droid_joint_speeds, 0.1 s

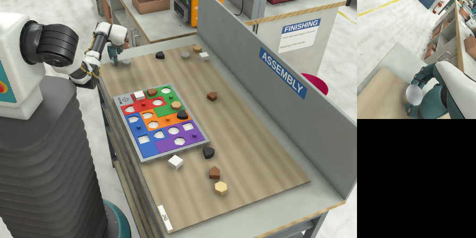R joints 34 -9 66 11 -68 -32, 606 -97 34, 0 0 -100, 84 55 0, 36, tips 15 21 124, 24 72 125, 6 72 125, -10 40 62, -21 39 56. Torso joints 449. Base. Camera -797 -688 1021, 72 14 -68, 19 -98 0

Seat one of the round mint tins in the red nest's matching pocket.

[0.00, 0.00, 0.00, 0.00, 0.00, 0.00, 0.78, 0.000, 0.000, 0.000, 0.000, 0.000, 0.000, 0.000, 0.000, 0.000, 0.001, -0.001, -0.017, 0.000, 0.000, 0.000, 0.000, 0.000, 0.000, 0.00]
